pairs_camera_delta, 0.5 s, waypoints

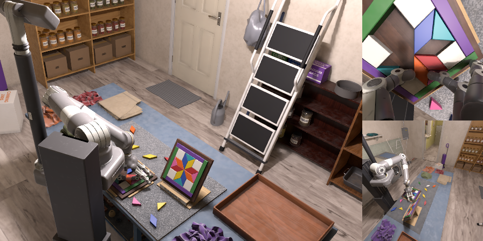R -290 329 1946, 0 82 57, 100 0 -1, 27, tips 0 -29 158, 30 114 165, 0 21 160, -30 114 165. Base. Camera 1435, 6 -82 -57

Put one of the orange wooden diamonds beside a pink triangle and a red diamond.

position x=+1 y=-6 z=-4 grip=+8 thumb thumb_x=+0 thumb_y=-5 thumb_z=+0 index index_x=+0 index_y=+2 index_z=-2 middle middle_x=+0 middle_y=+7 middle_z=+0 ring ring_x=+0 ring_y=+2 ring_z=-2 | base forward=+0 left=+0 turn_left=+0.0
